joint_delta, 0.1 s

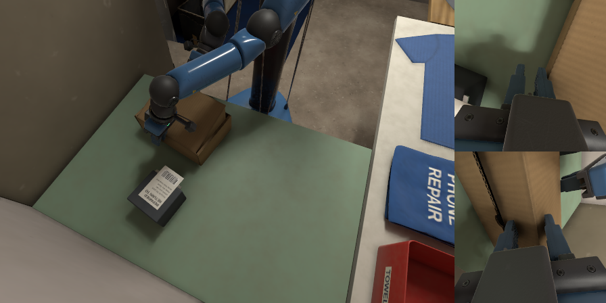R joints -33 -13 125 -31 -73 -51, 471 -97 121, 76 -10 -65, 64 -9 76, 41. L joints -26 45 47 11 -75 -65, 660 -117 78, 18 -30 -94, -98 -2 -18, 18. Torso joints 678. Base. Camera 897 267 702, -41 -23 -88, -44 90 -2

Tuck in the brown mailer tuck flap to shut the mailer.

R494493495487516514499 L500500499500501500501 B500500500
